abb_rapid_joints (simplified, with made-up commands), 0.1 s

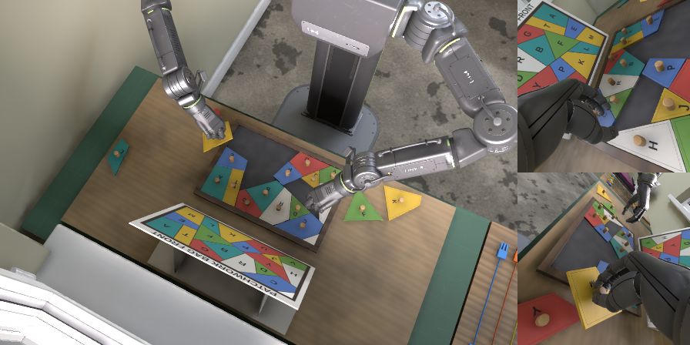R joints 89 67 -109 111 109 -43 -47, 441 -213 83, 0 -1 -100, 22 98 -1, 7, tips 12 29 104, 20 47 105, 5 50 106, -8 31 53, -18 33 46. L joints 97 51 -121 112 66 -30 28, 499 141 79, 0 0 -100, -70 71 0, 27, tips 13 -19 105, 20 -59 106, 5 -59 106, -9 -34 56, -18 -33 48. Torso joints 671. Base. Camera 933 196 1280, -33 -18 -92, -45 89 -1
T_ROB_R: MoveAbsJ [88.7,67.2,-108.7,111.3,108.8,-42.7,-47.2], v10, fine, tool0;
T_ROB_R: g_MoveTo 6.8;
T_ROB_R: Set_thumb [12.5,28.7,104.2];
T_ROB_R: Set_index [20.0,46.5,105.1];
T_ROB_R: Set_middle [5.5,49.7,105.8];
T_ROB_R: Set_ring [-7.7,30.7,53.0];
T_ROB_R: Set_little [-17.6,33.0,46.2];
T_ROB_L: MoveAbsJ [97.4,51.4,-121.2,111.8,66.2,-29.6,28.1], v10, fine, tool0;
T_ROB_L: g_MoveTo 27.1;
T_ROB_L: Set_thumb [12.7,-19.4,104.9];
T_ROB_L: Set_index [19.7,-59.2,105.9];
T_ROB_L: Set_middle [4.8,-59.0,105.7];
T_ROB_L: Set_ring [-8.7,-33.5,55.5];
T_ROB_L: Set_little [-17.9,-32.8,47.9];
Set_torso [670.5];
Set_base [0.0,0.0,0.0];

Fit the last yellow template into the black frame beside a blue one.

T_ROB_R: MoveAbsJ [86.4,57.4,-105.7,105.9,120.3,-56.7,-74.1], v400, fine, tool0;
T_ROB_R: g_MoveTo 0.0;
T_ROB_R: Set_thumb [13.4,35.3,102.3];
T_ROB_R: Set_index [19.4,43.4,103.7];
T_ROB_R: Set_middle [5.4,46.2,104.5];
T_ROB_R: Set_ring [-7.8,30.7,53.1];
T_ROB_R: Set_little [-17.0,33.7,46.3];
T_ROB_L: MoveAbsJ [97.2,68.8,-121.5,124.4,51.8,-36.5,41.8], v800, fine, tool0;
T_ROB_L: g_MoveTo 27.0;
T_ROB_L: Set_thumb [12.8,-19.3,104.9];
T_ROB_L: Set_ring [-8.8,-33.7,55.5];
T_ROB_L: Set_little [-17.9,-32.8,49.9];
Set_torso [667.4];
Set_base [0.1,-0.1,0.0];
